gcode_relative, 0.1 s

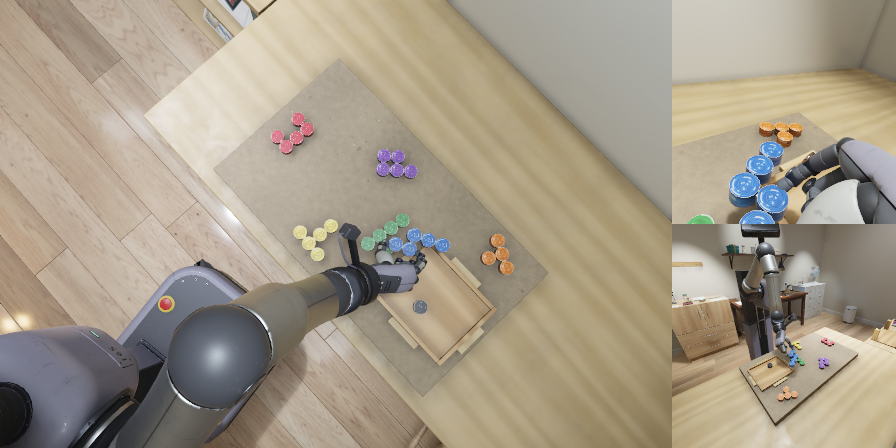R 512 -262 91, 56 19 -81, 32 -95 0, 30, tips 12 9 105, 12 66 105, 5 37 53, -9 36 47. Base. Camera 381 -213 998, 11 8 -99, 61 -79 1

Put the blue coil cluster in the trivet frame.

G91 G1 X-1.8 Y-12.4 Z-2.7 A0.1 B0.0 C-3.9 S14.9
